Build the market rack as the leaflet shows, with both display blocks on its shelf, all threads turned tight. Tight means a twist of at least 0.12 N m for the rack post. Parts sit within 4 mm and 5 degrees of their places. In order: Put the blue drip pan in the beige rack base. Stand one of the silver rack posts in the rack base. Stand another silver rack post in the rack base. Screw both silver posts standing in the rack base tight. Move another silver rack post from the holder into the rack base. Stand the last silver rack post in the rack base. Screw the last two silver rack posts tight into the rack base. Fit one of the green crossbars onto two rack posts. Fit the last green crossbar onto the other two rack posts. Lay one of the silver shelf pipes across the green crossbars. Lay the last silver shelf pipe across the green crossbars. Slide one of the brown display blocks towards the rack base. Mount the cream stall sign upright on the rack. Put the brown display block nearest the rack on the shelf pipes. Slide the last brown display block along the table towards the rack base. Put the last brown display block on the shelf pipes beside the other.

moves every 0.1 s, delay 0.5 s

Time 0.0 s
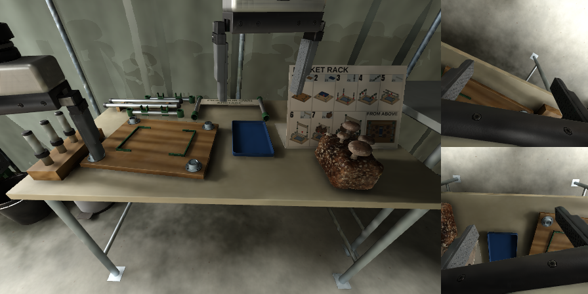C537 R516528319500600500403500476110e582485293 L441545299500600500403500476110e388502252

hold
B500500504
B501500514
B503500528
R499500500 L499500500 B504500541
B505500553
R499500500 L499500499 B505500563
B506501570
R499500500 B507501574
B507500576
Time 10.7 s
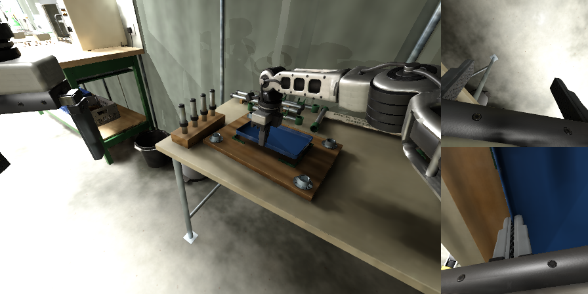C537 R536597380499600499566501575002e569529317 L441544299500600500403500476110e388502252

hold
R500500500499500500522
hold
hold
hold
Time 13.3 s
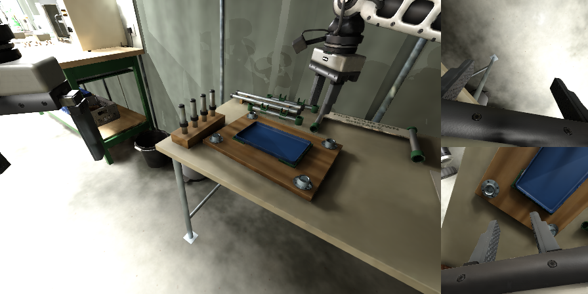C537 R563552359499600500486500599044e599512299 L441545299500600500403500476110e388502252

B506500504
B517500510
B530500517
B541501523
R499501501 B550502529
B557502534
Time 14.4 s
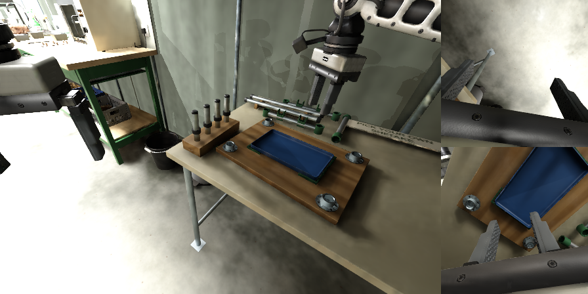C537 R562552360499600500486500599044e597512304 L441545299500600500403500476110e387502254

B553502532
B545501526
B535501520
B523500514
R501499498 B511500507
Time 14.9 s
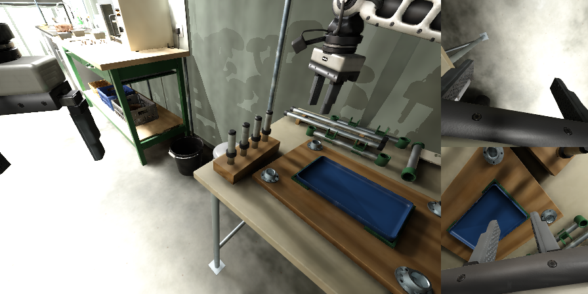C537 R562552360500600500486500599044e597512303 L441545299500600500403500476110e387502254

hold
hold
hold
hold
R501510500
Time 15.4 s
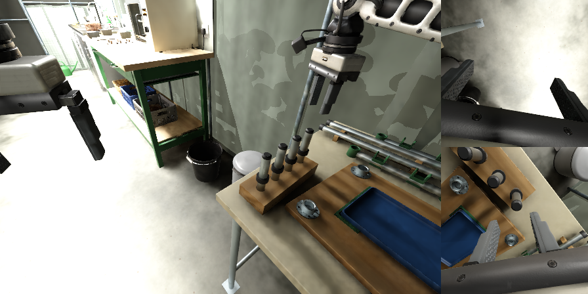C537 R563552360500600500486500599044e599512299 L441545299500600500403500476110e388502252

R502519500
R503524501
R502522500500501499500
R501513500
R501505500500500500500
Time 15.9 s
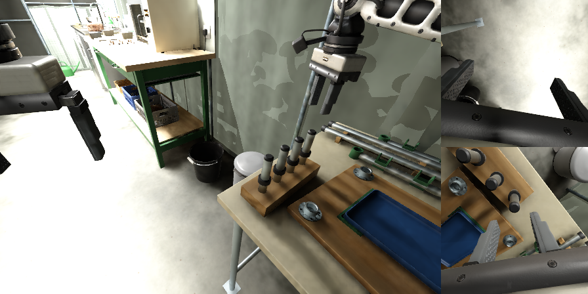C537 R563552360499600500486500599044e600512299 L441545299500600500403500476110e388502252

R500500500
hold
hold
hold
R500509500
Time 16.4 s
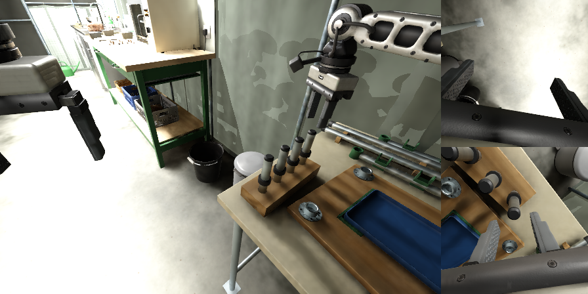C537 R564562360500600500487500599044e601516299 L441545299500600500403500476110e388502252

R500518500
R501526500
R501528500
R500527500
R500524500
R500519500
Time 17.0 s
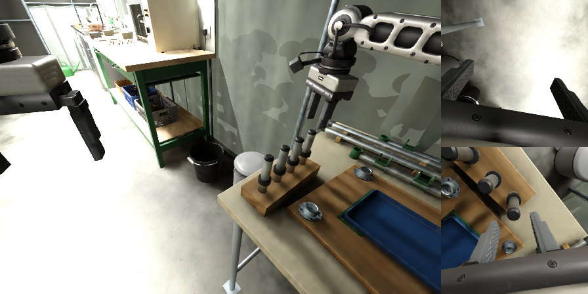C537 R564565359500600500487500599044e602517299 L441545299500600500403500476110e388502252

R500514500
R500507499
R500502500
hold
R500500500500500500460
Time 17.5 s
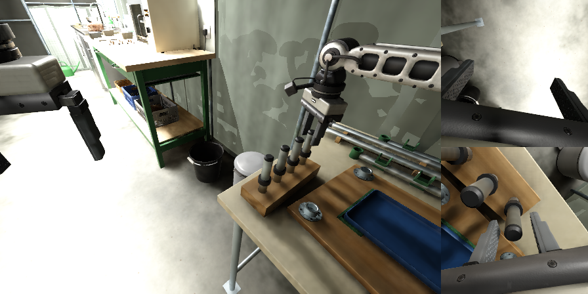C537 R564578360500600500487500599044e603522299 L441545299500600500403500476110e388502252

R500500500500500500460
R500500500500500500460
R500500500500500500479
hold
hold
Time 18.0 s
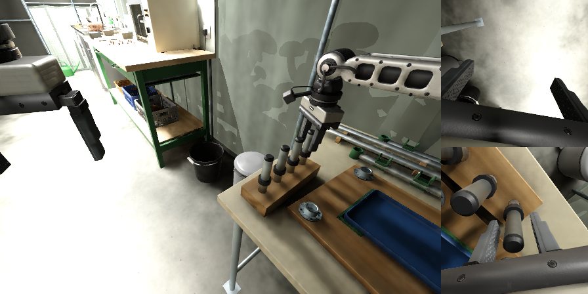C537 R564581359500600500487500599044e603523299 L441545299500600500403500476110e388502252

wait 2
R500492500
R500483500e498491500
R500474501501500500500
R500468501504500501500
R499463503511500502500
R499461504517500504500
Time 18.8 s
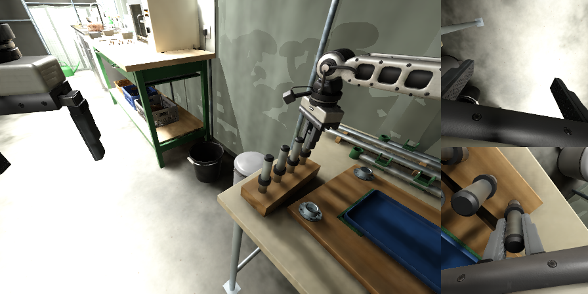C537 R564580359500600500487500599021e603522299 L441545299500600500403500476110e388502252

R498459506523500506500
R498459507526500506500
R498466506525500506500
R499475505520500505500
R500487503511500503500
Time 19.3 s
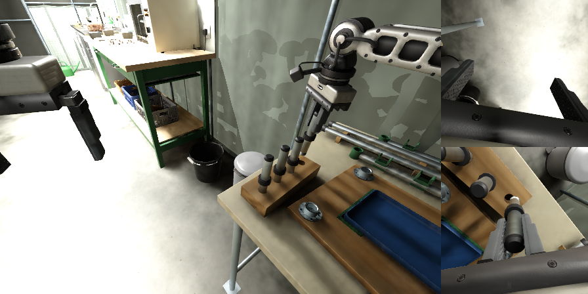C537 R564563361497599515487485598021e607518294 L441545299500600500403500476110e388502252

hold
hold
hold
hold
hold
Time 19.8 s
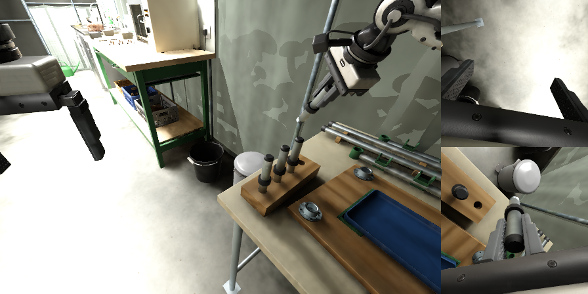C537 R563547363488586550490448585021e615520284 L441545299500600500403500476110e388502252

R500501499
hold
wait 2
B500500498
B500500494
B501500487
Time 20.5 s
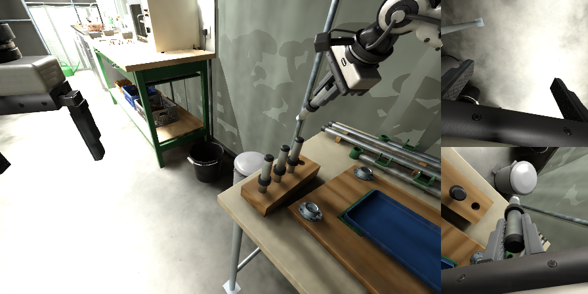C537 R563548363488586550490449585021e616521284 L441545299500600500403500476110e388502252

B502500479
B502500472
R501500500 B503500466
R501499499501500500500 L501500500 B504500459
B505500453
B505500447
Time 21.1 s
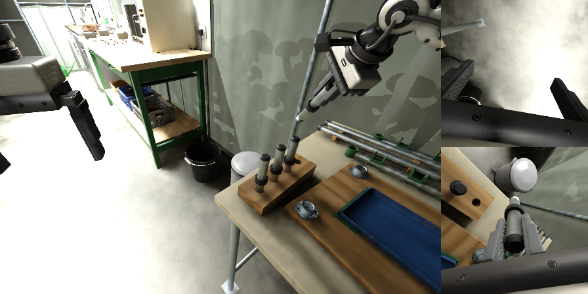C537 R563548363488586550490449585021e616521284 L441545299500600500403500476110e388502252

R501500500 B505499442
R501500500 B505499436
B506500432
B507500428
L500500500 B507500424
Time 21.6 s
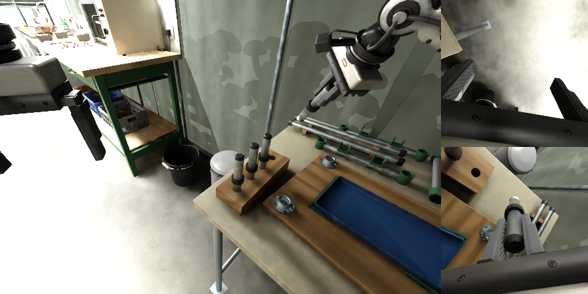C537 R563547363488585551490448585021e616521283 L442545299500600500403500476110e388502253

B507499421
B507499419
B507499417
B508500415
L500500500 B508500414
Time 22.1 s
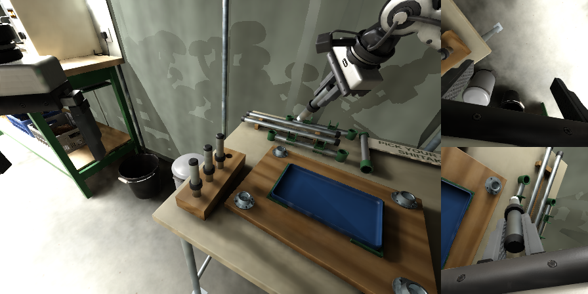C537 R563547363488585551490448585021e616521283 L442545299500600500403500476110e388502253

B508499414
B507499415
B507499416
B507500418
B508500420
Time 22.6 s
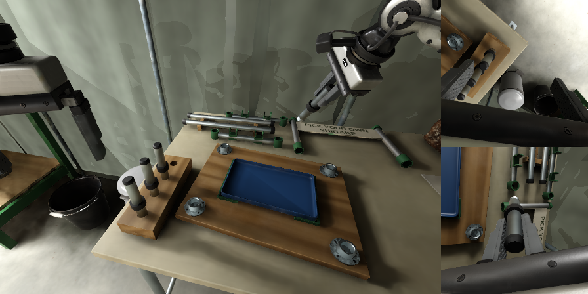C537 R563548363488585551490448585021e616521283 L442545299500600500403500476110e388502253

B507500423
B507499426
B506499430
B506500435
B505500440
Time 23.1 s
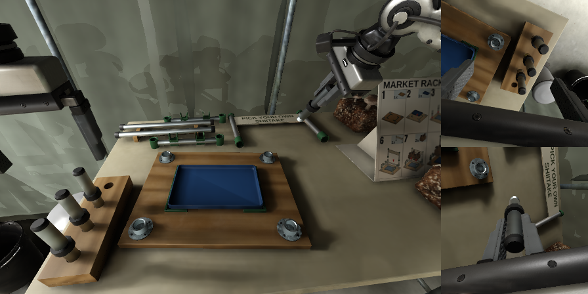C537 R563548363488585551490448585021e616521283 L442545299500600500403500476110e388502253

B505500445
B505500450
B504500456
L499500500 B503500463
R499499500 B503500470
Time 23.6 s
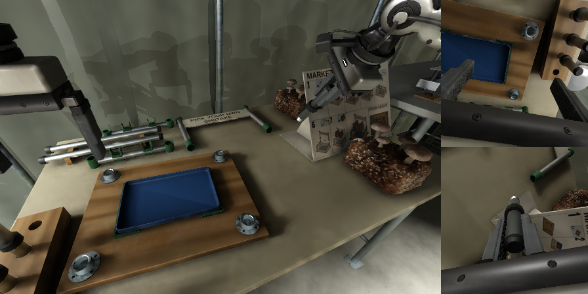C537 R563547363488585551490448585021e616521283 L442545299500600500403500476110e388502253

B502500476
L499500500 B502500483
R499500500 B501500491
L499500499 B499500499
B491500511
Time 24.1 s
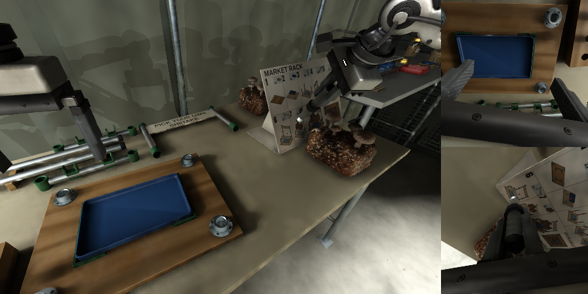C537 R563547363488585551490448585021e616521284 L441545299500600500403500476110e388502253

B481499527
B469498543
R499498499 B460498555
R499499500500499500500 B454498564
R499499500 L499499498 B450497569
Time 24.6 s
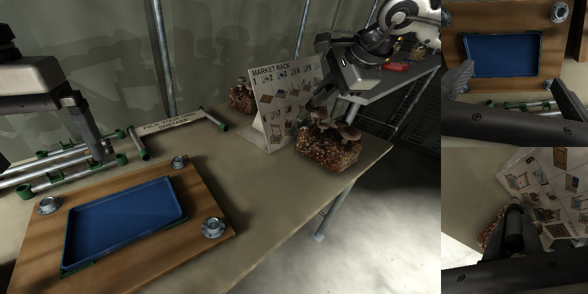C537 R563548363488585551490448585021e616521283 L441545299500600500403500476110e388502252

B449497571
R500499499 B450497569
B455497564
L501501501 B462497554
B471498541
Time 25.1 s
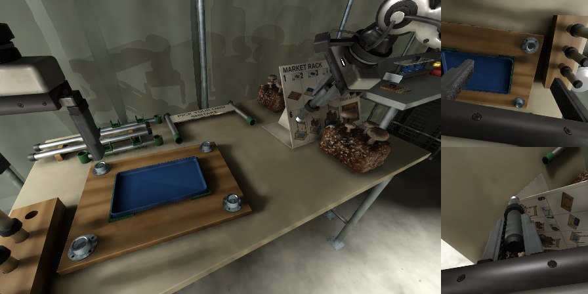C537 R563548363488586550490448585021e616521284 L441545299500600500403500476110e388502252

R501501500 B481500526
R502500500 B493500511
L501500502 B507500500
B521500494
L500501502 B534500490
